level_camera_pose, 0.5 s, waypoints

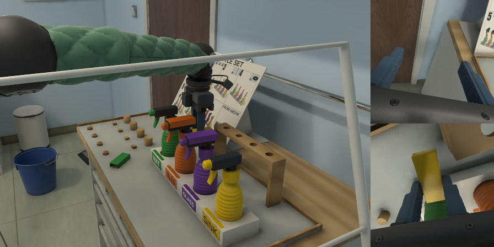R 36 386 901, 0 100 0, 35 0 -94, 28. L -283 350 1449, 89 40 21, 24 -1 -97, 78. Base. Camera 498, 0 38 93, 100 0 0
R509597475500600500535500406028 L429587612589540521524499403078 B500500500

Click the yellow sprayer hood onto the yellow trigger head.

R510567468500600500538500407000
